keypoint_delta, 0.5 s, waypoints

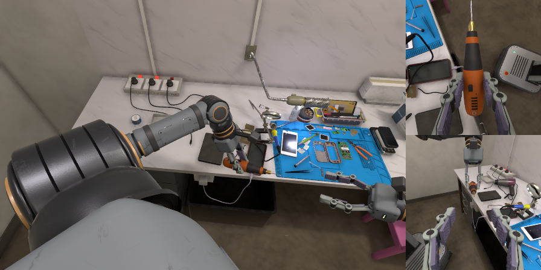R 339 564 259, -84 30 46, 48 1 88, 65. L 124 634 374, 41 88 -22, -45 -2 -89, 32. Camera 804, 0 79 62, 100 0 0

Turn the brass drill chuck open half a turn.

R515495491501499505497499497 L384539557499509539466510484
